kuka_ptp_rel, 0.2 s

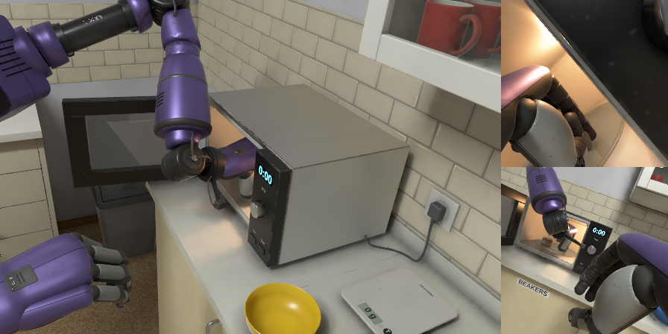R joints 72 44 -83 136 -152 35 -114, 529 75 57, 8 60 -80, 56 64 53, 29, tips 26 54 217, 36 109 219, 7 110 219, -21 110 213, -48 114 191. L joints -52 137 26 122 33 -96 137, 761 628 18, 34 49 -80, -53 -61 -60, 0, tips 37 -77 140, 31 -80 216, 10 -76 130, -17 -70 116, -39 -68 105. Torso joints 411. Camera 962 -443 693, -23 84 -49, 95 30 8

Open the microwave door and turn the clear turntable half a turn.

R: GRIP(28.7)
L: PTP_REL {A1 0.77, A2 -1.40, A3 -1.60, A4 -1.45, A5 -3.83, A6 3.91, A7 -1.49}
